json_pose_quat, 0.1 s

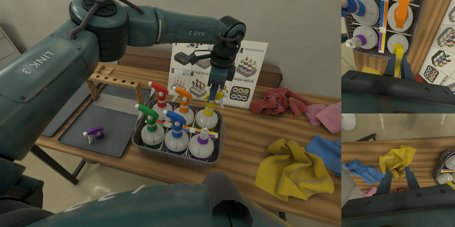R 331 -330 1055, 16 3 -99, -19 98 0, 34. L 551 -12 1006, 0 1 -100, 100 -5 0, 14. Base. Head 15 48. Camera 106 20 1378, 65 17 -74, 26 -97 0
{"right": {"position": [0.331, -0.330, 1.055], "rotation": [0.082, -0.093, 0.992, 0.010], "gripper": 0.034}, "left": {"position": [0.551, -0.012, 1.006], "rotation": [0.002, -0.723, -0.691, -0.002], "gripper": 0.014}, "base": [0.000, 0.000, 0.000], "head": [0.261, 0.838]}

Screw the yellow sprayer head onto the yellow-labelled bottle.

{"left": {"position": [0.550, -0.012, 1.005], "rotation": [0.003, -0.560, -0.828, -0.001], "gripper": 0.000}}
